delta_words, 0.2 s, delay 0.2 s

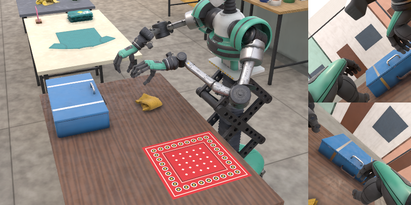R -174 783 1713, -18 98 -5, -91 -19 -37, 34, tips 15 23 124, 21 71 125, 4 71 126, -12 71 122, -28 74 109. L -87 754 1553, -64 74 -19, 72 67 18, 65, tips 15 -7 125, 21 -87 126, 4 -87 125, -12 -87 122, -28 -89 109. Base. Camera 960, -1 50 87, 100 2 0

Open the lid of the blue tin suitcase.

R right 7 near 26 tipnear 2 cw 2 tipleft 2 close 1t500500500i500500500m500501499r500500500l500500500 L left 4 up 10 near 12 ccw 5 tipleft 4 open 1i500500500m500500500r500500500l500500500 B500500500
